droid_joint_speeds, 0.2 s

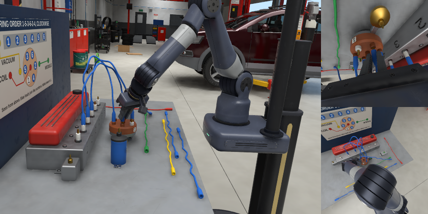R joints -29 41 92 -47 51 111, 526 115 936, 37 -45 -81, 76 65 -1, 14. Torso joints 518. Base. Camera 456 1227 1293, -6 -96 -27, -100 5 6

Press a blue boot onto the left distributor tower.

[-0.01, 0.12, 0.01, -0.08, -0.08, 0.13, 1.00, -0.001, 0.000, 0.000, 0.00]
